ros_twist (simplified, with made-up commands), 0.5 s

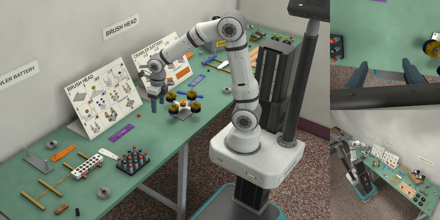R 194 -380 181, -1 0 -100, -97 -24 1, 68. Base. Camera 1353 612 1239, -63 -52 -58, -63 77 0

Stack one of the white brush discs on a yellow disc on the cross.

twist: {linear: {x: 0.229, y: 0.039, z: -0.031}, angular: {x: -0.01, y: 0.00, z: 0.36}}
gripper: {position: 0.068}
cmd_vel: {linear: {x: 0.000, y: 0.000}, angular: {z: 0.000}}
